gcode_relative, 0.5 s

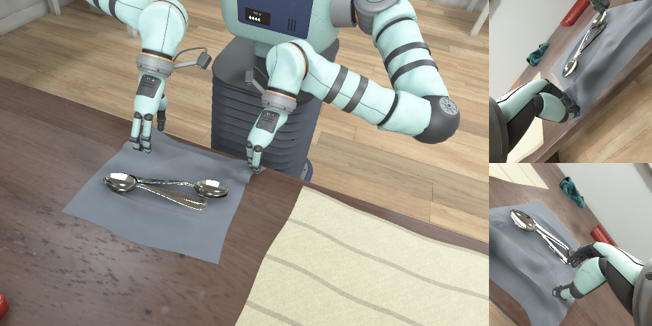R 576 -78 57, 0 0 -100, 100 9 0, 51, tips 12 7 105, 18 71 105, 4 71 105. L 511 108 12, 0 0 -100, -100 1 0, 0, tips 12 -36 104, 17 -42 106, 4 -43 105. Base. Camera 1020 236 519, -69 -20 -70, -37 93 9

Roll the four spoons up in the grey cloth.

T1 G91 G1 X32.2 Y26.5 Z8.5 A0.1 B0.1 C3.3 S51.5
